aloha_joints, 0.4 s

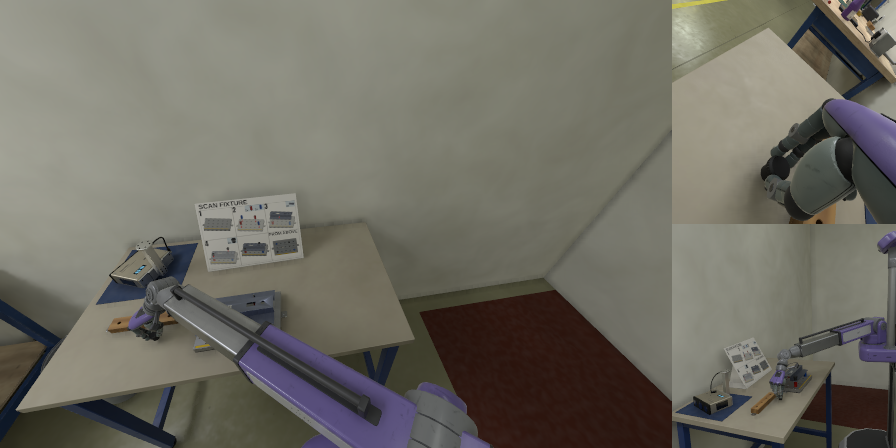R joints -44 82 271 28 -55 -51, 587 628 38, 0 0 -100, 12 99 0, 17, tips 15 32 121, 24 64 123, 5 64 122, -8 29 70, -16 30 60. Torso joints 709. Base. Head -16 39. Camera 38 149 840, 74 -22 -63, -28 -96 0
[-0.762, 1.425, 0.271, 0.491, -0.957, -0.882, 0.18, 0.015, 0.032, 0.121, 0.024, 0.064, 0.123, 0.005, 0.064, 0.122, -0.008, 0.029, 0.070, -0.016, 0.030, 0.060, 0.709, 0.000, 0.000, 0.000, -0.285, 0.686]

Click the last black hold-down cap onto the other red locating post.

[-0.755, 1.502, 0.261, 0.470, -1.029, -0.846, 0.02, 0.019, 0.061, 0.107, 0.021, 0.046, 0.118, 0.005, 0.049, 0.116, -0.008, 0.029, 0.065, -0.016, 0.030, 0.059, 0.709, 0.000, 0.000, 0.000, -0.285, 0.686]
